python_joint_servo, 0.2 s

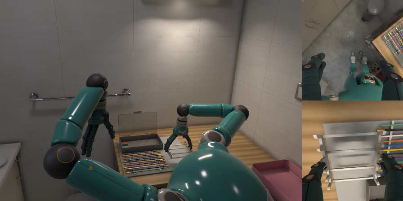R joints 133 131 -100 135 102 -86 -14, 321 -416 81, 4 3 -100, 72 69 5, 126, tips 0 -75 145, 12 75 146, -12 75 146. L joints 146 62 -66 94 -56 115 -15, 422 123 339, 0 0 -100, 0 -100 0, 126, tips 0 75 145, 12 -74 147, -12 -74 147. Torso joints 354. Base. Camera -146 742 806, 46 -82 -33, -87 -50 2
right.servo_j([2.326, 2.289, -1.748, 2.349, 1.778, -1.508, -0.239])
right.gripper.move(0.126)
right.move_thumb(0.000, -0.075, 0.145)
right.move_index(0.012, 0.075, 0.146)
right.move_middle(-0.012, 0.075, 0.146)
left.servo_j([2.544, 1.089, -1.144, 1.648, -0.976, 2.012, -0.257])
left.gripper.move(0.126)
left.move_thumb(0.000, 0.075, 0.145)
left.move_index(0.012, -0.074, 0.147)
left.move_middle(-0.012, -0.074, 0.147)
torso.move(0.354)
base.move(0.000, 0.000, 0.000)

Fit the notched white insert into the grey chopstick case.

right.servo_j([2.355, 2.147, -1.717, 2.177, 1.860, -1.539, -0.259])
right.gripper.move(0.118)
right.move_thumb(0.000, -0.064, 0.149)
right.move_index(0.012, 0.066, 0.149)
right.move_middle(-0.012, 0.066, 0.149)
left.servo_j([2.540, 1.089, -1.146, 1.648, -0.978, 2.010, -0.260])
